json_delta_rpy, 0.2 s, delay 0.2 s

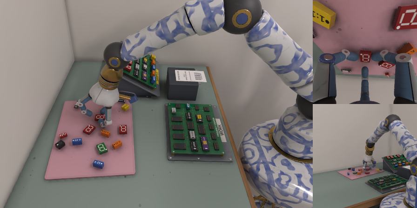R 692 -89 16, 31 -4 -95, 44 89 10, 35, tips 0 -25 133, 22 13 133, -22 13 132. Base. Camera 526 540 594, -3 -78 -63, -100 0 6

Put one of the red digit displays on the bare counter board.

{"arm": {"position": {"x": -0.5, "y": 0.2, "z": 9.8}}}
